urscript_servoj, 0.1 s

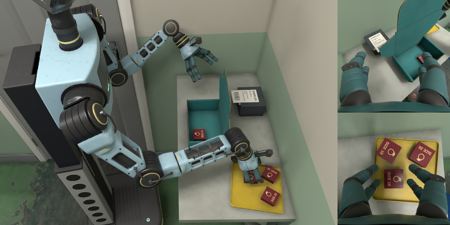R joints 23 8 -10 77 1 -74 114, 598 -258 58, 42 -11 -90, -27 -96 0, 62, tips 19 -39 131, 19 39 131, -19 39 131, -19 -39 131. L joints 6 -1 11 119 38 -92 45, 506 168 217, 53 -56 -64, -72 -69 0, 112, tips 19 66 131, 19 -66 131, -19 -66 131, -19 66 131. Torso joints 844. Base. Camera 235 -720 1051, 7 63 -77, 98 -17 -5
servoj([0.4009, 0.1453, -0.1820, 1.3356, 0.0247, -1.2971, 1.9959]) # right
rq_move(114) # right
set_thumb([0.019, -0.039, 0.131]) # right
set_index([0.019, 0.039, 0.131]) # right
set_middle([-0.019, 0.039, 0.131]) # right
set_ring([-0.019, -0.039, 0.131]) # right
servoj([0.1029, -0.0198, 0.1876, 2.0685, 0.6668, -1.6007, 0.7886]) # left
rq_move(0) # left
set_thumb([0.019, 0.066, 0.131]) # left
set_index([0.019, -0.066, 0.131]) # left
set_middle([-0.019, -0.066, 0.131]) # left
set_ring([-0.019, 0.066, 0.131]) # left
set_torso([0.844])
set_base([0.000, 0.000, 0.0000])

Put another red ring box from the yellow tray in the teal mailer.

servoj([0.4148, 0.1338, -0.1860, 1.2460, 0.0151, -1.2204, 1.9991]) # right
rq_move(116) # right
set_thumb([0.019, -0.037, 0.131]) # right
set_index([0.019, 0.036, 0.131]) # right
set_middle([-0.019, 0.036, 0.131]) # right
set_ring([-0.019, -0.036, 0.131]) # right
set_base([0.000, 0.000, -0.0001])
